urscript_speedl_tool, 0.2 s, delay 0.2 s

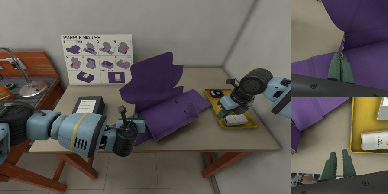R 344 472 326, -7 100 4, 97 6 24, 13. L -51 508 347, 8 55 83, 99 -11 -3, 2. Base. Head 0 47. Camera 556, 0 73 68, 100 0 0

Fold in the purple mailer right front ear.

speedl(in_tool([0.026, -0.100, -0.018, -0.21, 0.22, -1.24]), a=5) # right
rq_move(211) # right
speedl(in_tool([0.003, 0.005, 0.000, 0.10, -0.01, 0.12]), a=5) # left
rq_move(255) # left
set_base([0.000, 0.000, 0.00])
set_head([0.00, 0.00])
